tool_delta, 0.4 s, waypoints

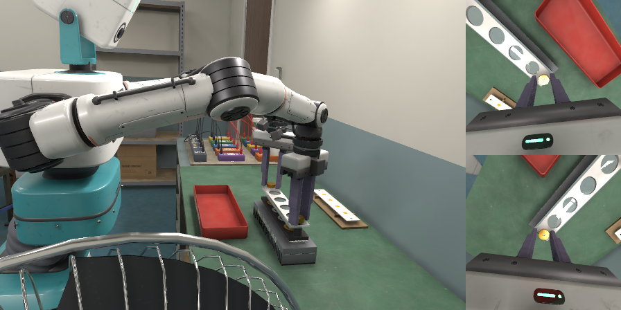R 184 365 793, 0 100 0, 73 0 69, 35. L 141 363 1033, -1 100 0, -89 0 46, 35. Base. Camera 483, 1 26 97, 100 -5 0

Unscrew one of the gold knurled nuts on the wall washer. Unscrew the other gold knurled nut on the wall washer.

R501501500500500602500 L499500500500500602500 B500500500
